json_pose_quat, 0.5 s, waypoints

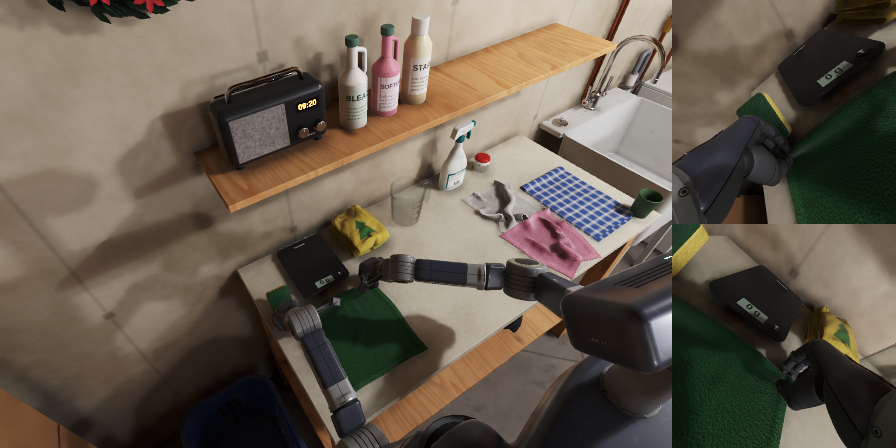R 634 -21 13, 3 0 -100, 100 2 3, 0, tips 16 45 121, 20 60 124, 4 58 123, -13 56 122, -28 59 110. L 633 236 14, 2 0 -100, -100 -2 -2, 0, tips 16 -44 121, 21 -59 125, 4 -58 124, -13 -55 122, -27 -57 110. Base. Camera 37 403 1055, 61 -33 -72, -51 -86 -5
{"right": {"position": [0.634, -0.021, 0.013], "rotation": [0.009, 0.701, 0.713, 0.009], "gripper": 0.000, "thumb": [0.016, 0.045, 0.121], "index": [0.020, 0.060, 0.124], "middle": [0.004, 0.058, 0.123], "ring": [-0.013, 0.056, 0.122], "little": [-0.028, 0.059, 0.110]}, "left": {"position": [0.633, 0.236, 0.014], "rotation": [0.009, -0.713, 0.701, -0.008], "gripper": 0.000, "thumb": [0.016, -0.044, 0.121], "index": [0.021, -0.059, 0.125], "middle": [0.004, -0.058, 0.124], "ring": [-0.013, -0.055, 0.122], "little": [-0.027, -0.057, 0.110]}, "base": [0.000, 0.000, 0.000]}

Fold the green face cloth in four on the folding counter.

{"right": {"position": [0.634, -0.022, 0.008], "rotation": [0.007, 0.702, 0.712, 0.005], "thumb": [0.019, 0.067, 0.109], "index": [0.020, 0.043, 0.118], "middle": [0.005, 0.052, 0.121], "ring": [-0.013, 0.055, 0.122], "little": [-0.028, 0.058, 0.110]}, "left": {"position": [0.633, 0.236, 0.011], "rotation": [0.006, -0.713, 0.701, -0.006], "thumb": [0.020, -0.069, 0.108], "index": [0.020, -0.042, 0.118], "middle": [0.004, -0.049, 0.121], "ring": [-0.013, -0.054, 0.122], "little": [-0.027, -0.056, 0.110]}}
